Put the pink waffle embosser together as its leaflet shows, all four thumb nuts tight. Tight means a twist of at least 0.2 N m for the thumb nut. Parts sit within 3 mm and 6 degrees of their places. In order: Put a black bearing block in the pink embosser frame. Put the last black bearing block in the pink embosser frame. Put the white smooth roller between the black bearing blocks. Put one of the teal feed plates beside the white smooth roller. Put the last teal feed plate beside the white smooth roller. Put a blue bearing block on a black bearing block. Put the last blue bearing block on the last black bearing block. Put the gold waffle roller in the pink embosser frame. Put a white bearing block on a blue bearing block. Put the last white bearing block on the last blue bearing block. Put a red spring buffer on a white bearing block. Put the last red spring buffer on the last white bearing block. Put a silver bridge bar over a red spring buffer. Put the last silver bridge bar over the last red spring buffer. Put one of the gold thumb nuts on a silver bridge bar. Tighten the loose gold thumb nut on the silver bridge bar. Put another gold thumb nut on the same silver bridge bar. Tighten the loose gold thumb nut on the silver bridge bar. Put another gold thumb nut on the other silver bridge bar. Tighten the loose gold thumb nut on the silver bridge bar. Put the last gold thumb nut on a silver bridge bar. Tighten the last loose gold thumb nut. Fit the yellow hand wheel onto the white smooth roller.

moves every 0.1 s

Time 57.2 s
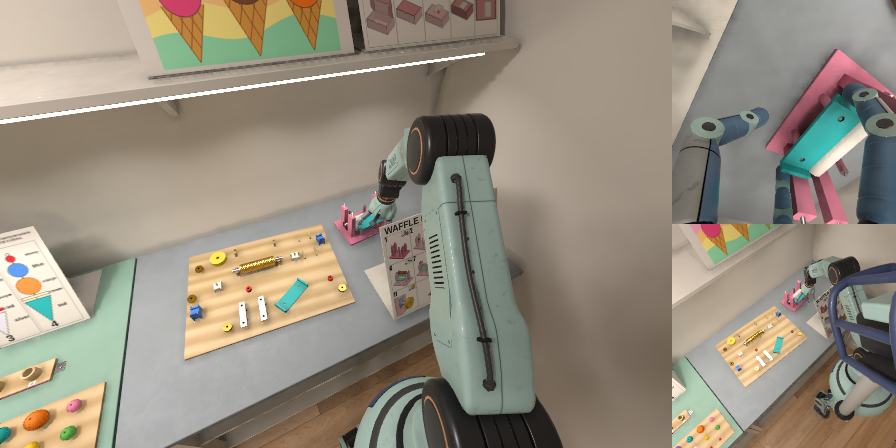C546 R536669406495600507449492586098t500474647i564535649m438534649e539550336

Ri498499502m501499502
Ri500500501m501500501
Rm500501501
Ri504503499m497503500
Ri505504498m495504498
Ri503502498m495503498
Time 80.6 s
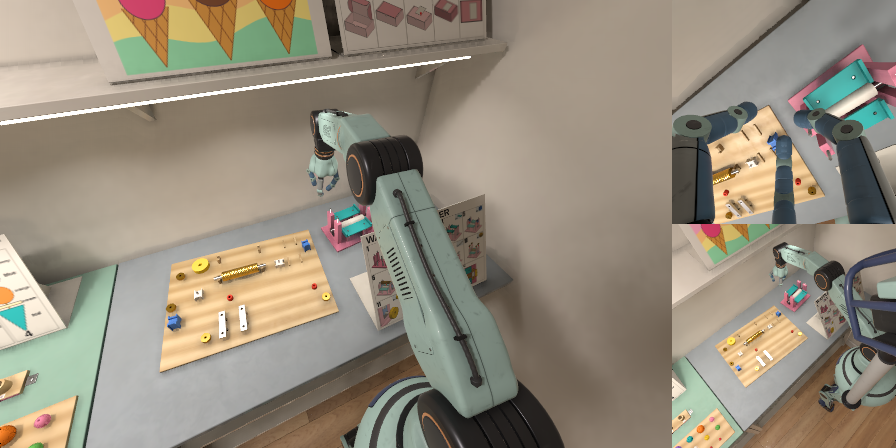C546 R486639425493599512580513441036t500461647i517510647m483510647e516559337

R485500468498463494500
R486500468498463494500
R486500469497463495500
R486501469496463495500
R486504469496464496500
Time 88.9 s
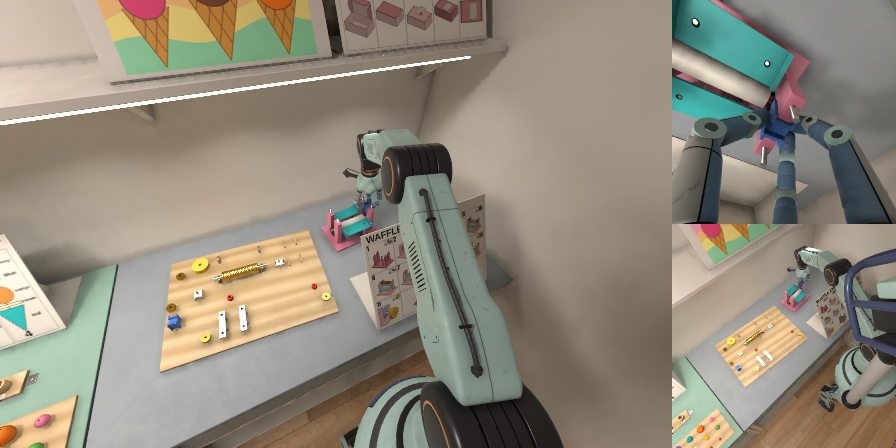C546 R529660428507600504587492549018t500476647i509509648m491509647e532567344

R500521500501500500500
R500517500
R500509500
hold
hold
hold
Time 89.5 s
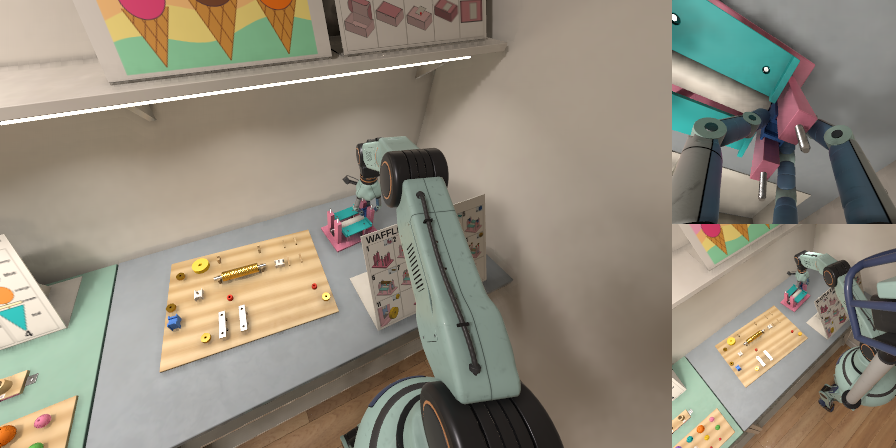C546 R529666428507600505587491549018t500476647i509509648m491509647e532570345

hold
Rt500492500i504502500m496502500
R500500500t500494499
Rt500495498
Rt500493499i504503500m496503500
Rt500490501i504501500m496501500
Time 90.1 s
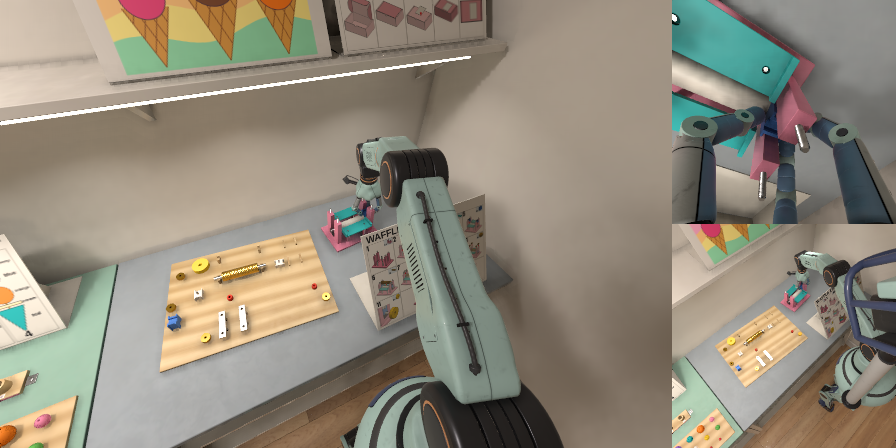C546 R529666428507600505587491548028t500469645i513512648m487511647e532569345

Ri503499500m497499500
Ri502498499
Ri501498499
hold
Rm500499500
hold
Ri501498500
R500498500
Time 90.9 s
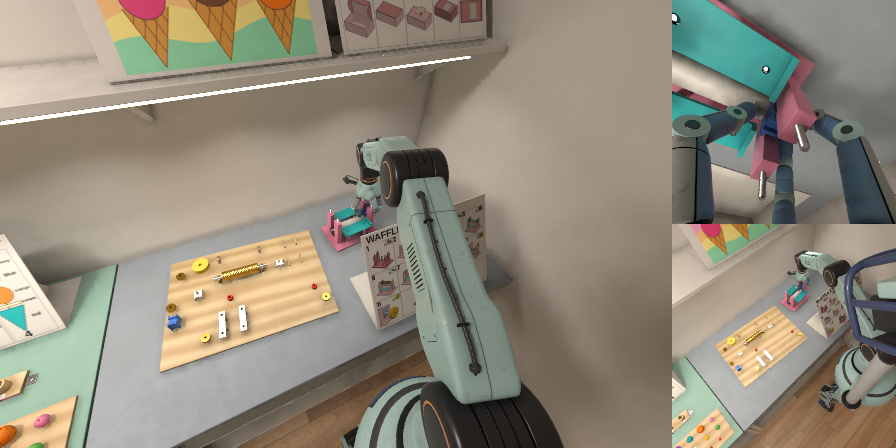C546 R529666428507600505587491548036t500461646i516510647m484510647e532569345

R500486500t500500501
R500471500i500498500
R500460500
R498455499i499500500
R491456495499495500500t500500499i500501500
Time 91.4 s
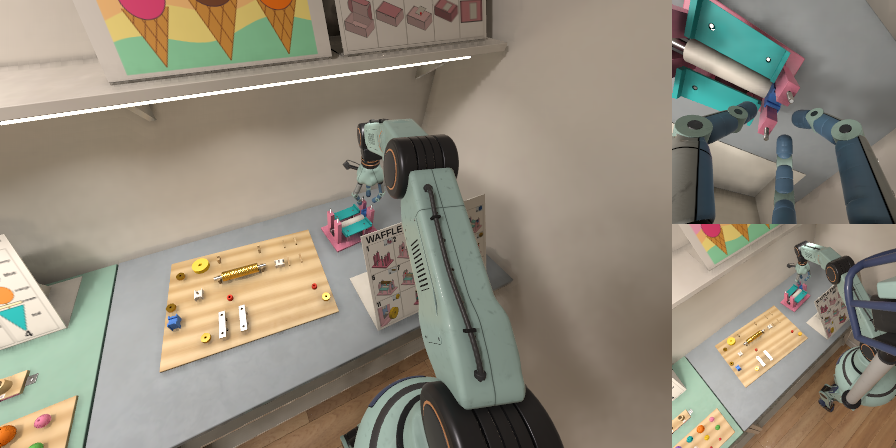C546 R528650428507600506587491548035t500461647i517508647m484510647e532562342

R481460488498489500500
R467477477498482499500i500501500
R455491469498475499500
R450498466497473499500
R450500466497472499500
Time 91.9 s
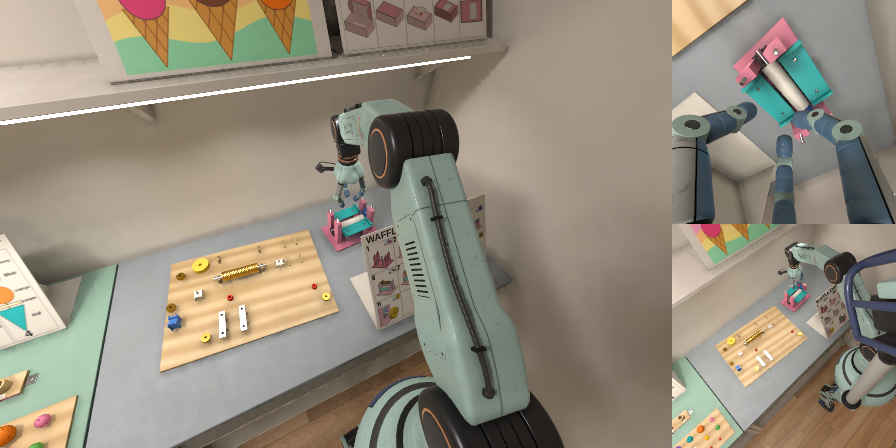C546 R507639413507600505559492580035t500461646i516509647m484510647e523547332

R451500466497472500500
R451500466497472500500
R450501466498472500500
R450502466498472500500
R451503466497473500500
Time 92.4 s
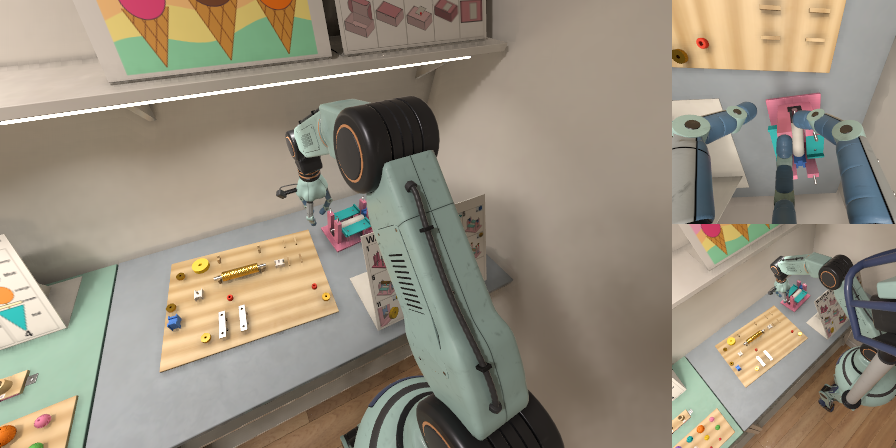C546 R482640396505600505515495599035t500461646i516509647m484510647e512540323

R451505466497473500500
R451507466498472500500
R451509466498472500500
R451510466498473501500
R451511466498473501500
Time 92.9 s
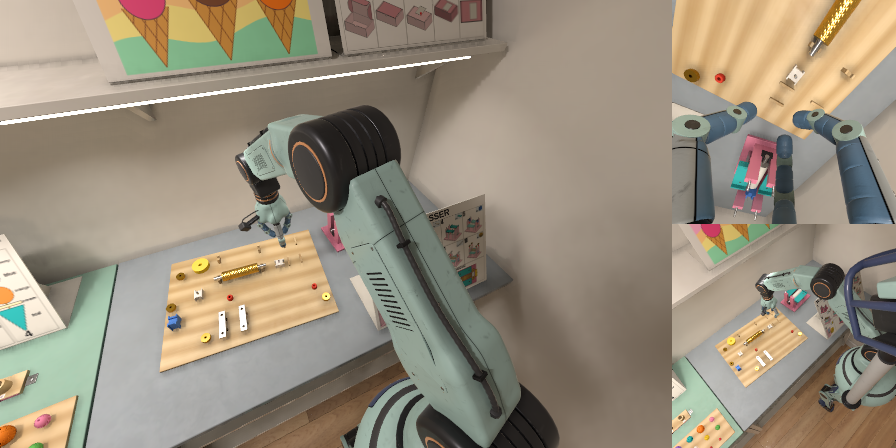C546 R452644376503600503458499591035t500461646i516509647m484510647e499541315

R451513466498472500500
R451513467499472500500
R452513467499473501500
R452512467498473501500
R452513466498473501500
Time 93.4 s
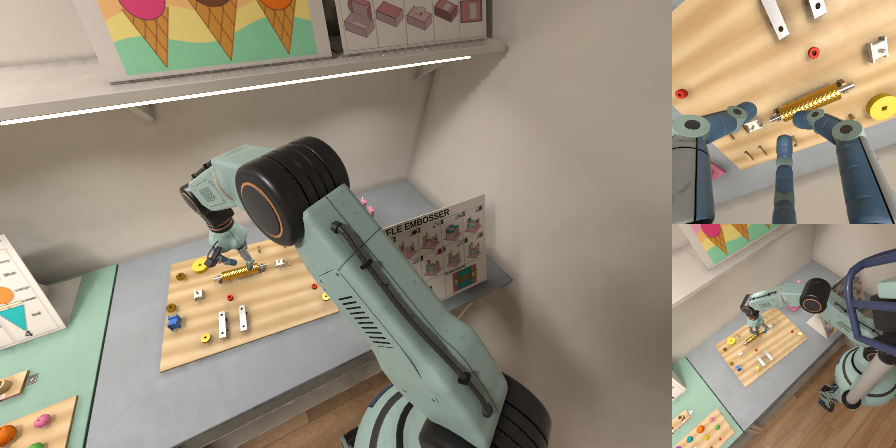C546 R425651358502600502418501557035t500461646i516509647m484510647e484547309

R452513466499473501500
R452513466500473501500
R452513466499472501500
R452512467499473501500
R451513467499473501500
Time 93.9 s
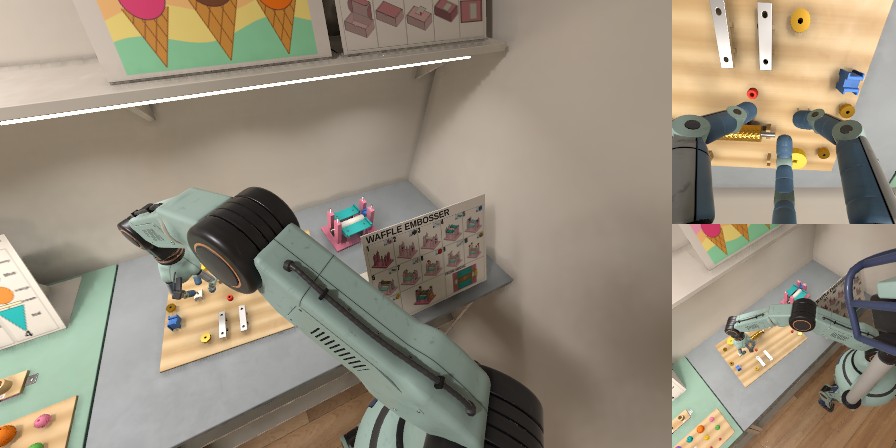C546 R398658339501600501400501508035t500461646i516509647m484510647e469560301

R452513466500473501500
R454514467500474501500
R461518472500477501500
R470523479499483501500
R483522489500490501500
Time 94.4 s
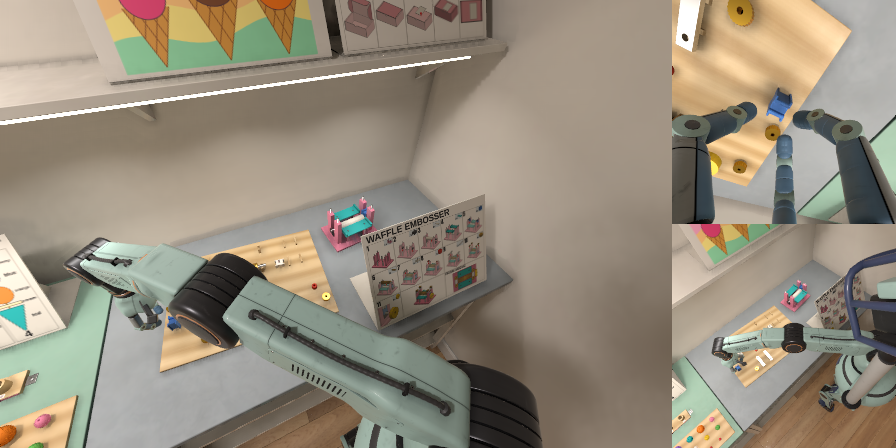C546 R378668325500600500405500468035t500461646i516510647m484510647e457584294

R493518496500496501500
R498510499
hold
hold
hold
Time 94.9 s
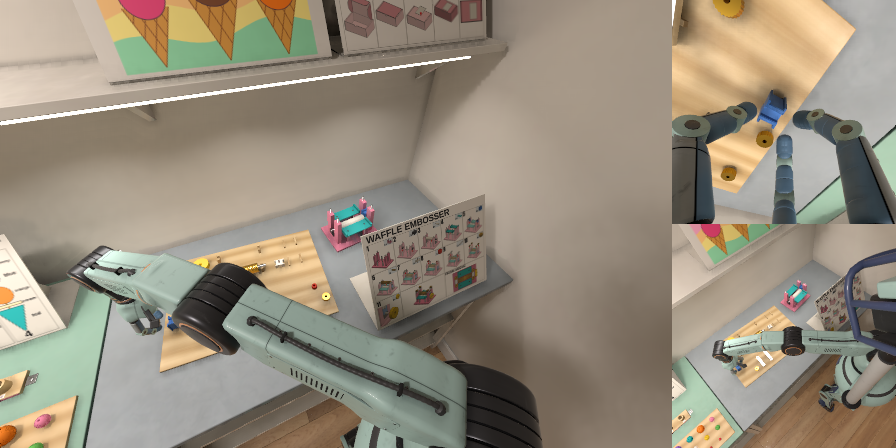C546 R377671325499600500406499466035t500461646i516509647m484510647e456589293

R500508502500501501500
R500517503500502502500
R500518502
R500513501
hold
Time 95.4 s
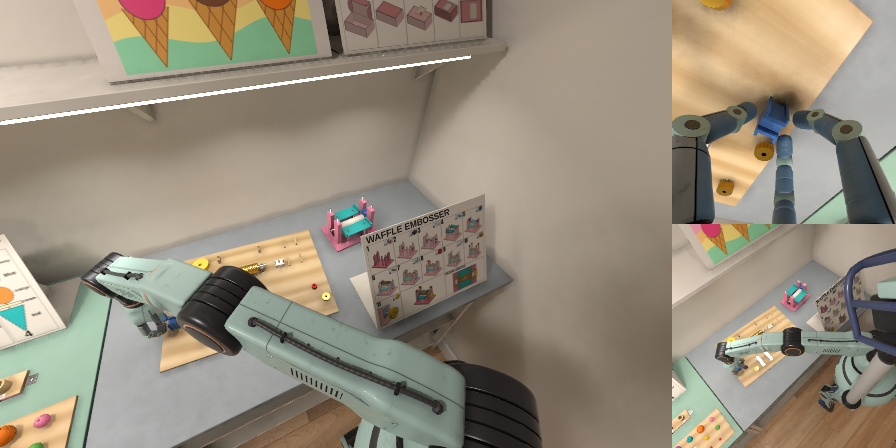C546 R377678325498600500405498468035t500461646i516509647m484510647e456592294

R500502501
hold
R500500500
Rt500509500i496498500m504497500
Rt500508501m505497499
